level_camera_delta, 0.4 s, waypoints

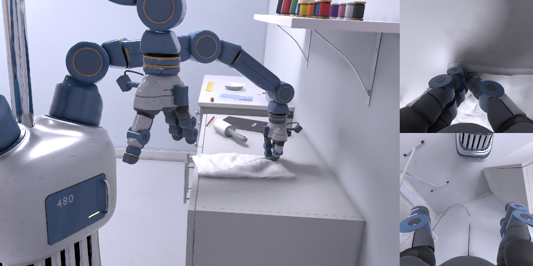R -58 216 646, 0 100 0, 55 0 84, 115, tips 0 -72 116, 15 70 117, -15 70 117. L 276 461 1292, 0 100 1, 22 1 -98, 0, tips 0 8 117, 16 -9 120, -16 -8 119. Camera 1336, 1 29 96, 100 -5 0

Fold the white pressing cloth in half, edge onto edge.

R500500500 L500486498500500500500t500489495i500504498m501504498
